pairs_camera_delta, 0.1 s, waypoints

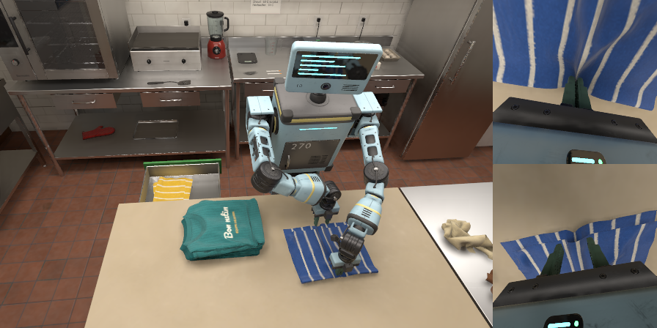R 352 273 1407, -2 75 66, 98 -11 15, 45. L 389 454 1264, -3 75 66, 99 -8 14, 3. Base. Camera 2004, 3 -75 -67

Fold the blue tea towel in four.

R: position x=+1 y=+4 z=-1 rotation rx=+0.0 ry=+0.3 rz=+0.4 | L: position x=+0 y=+0 z=+0 rotation rx=+0.0 ry=+0.3 rz=-0.4 grip=-3 | base forward=+0 left=+1 turn_left=+0.0
